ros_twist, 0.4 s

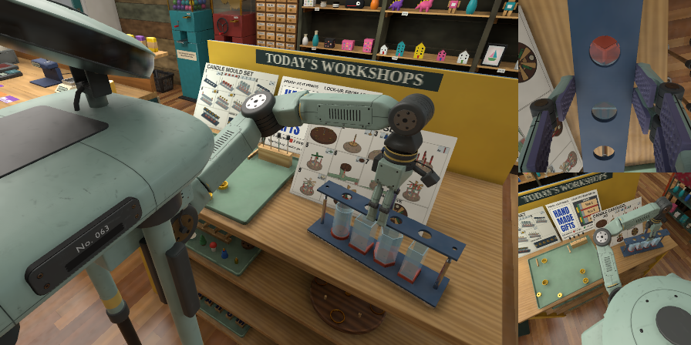R 505 -435 165, 0 0 -100, -96 27 0, 57. Base. Camera -120 -442 652, 72 40 -56, 48 -88 -2

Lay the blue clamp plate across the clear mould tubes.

twist: {linear: {x: 0.000, y: -0.001, z: -0.025}, angular: {x: 0.00, y: 0.00, z: 0.00}}
gripper: {position: 0.047}
cmd_vel: {linear: {x: 0.000, y: 0.000}, angular: {z: 0.000}}
